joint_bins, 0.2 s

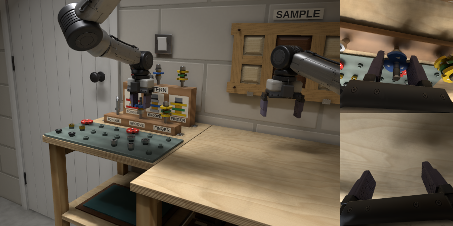R joints -13 8 -32 122 0 -106 32, 250 -99 129, 0 0 -100, 0 -100 0, 94. L joints 18 48 -42 89 50 -76 3, 434 385 96, 0 0 -100, -40 -92 0, 47. Torso joints 774. Base. Camera -631 189 325, 97 7 -24, 8 -100 3

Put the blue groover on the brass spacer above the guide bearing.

128 128 128 128 128 128 128 255 128 127 128 126 128 129 127 157 128 128 128 128
